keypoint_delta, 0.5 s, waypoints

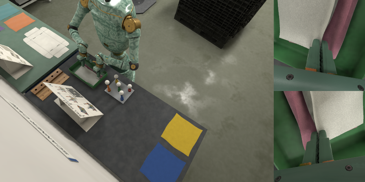R -477 1194 919, -19 94 -27, -55 -33 -76, 2. L -314 1194 797, -21 94 -28, 56 35 75, 2. Base. Camera 1227, 3 88 47, 100 -4 0

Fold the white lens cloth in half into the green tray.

R504500506498499495503502502 L504500506498498496503501502 B500500500
